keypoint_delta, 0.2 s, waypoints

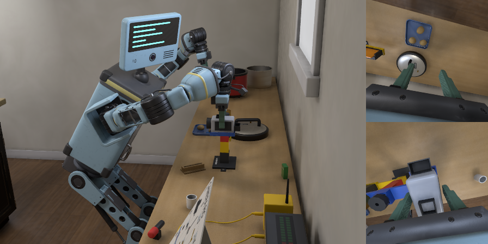R 142 556 1565, 0 100 -1, -16 -1 -99, 70. L 111 492 2154, 21 98 -4, 16 1 99, 58. Base. Camera 792, -1 33 94, 100 3 0

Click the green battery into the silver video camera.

R500478500 L500500500
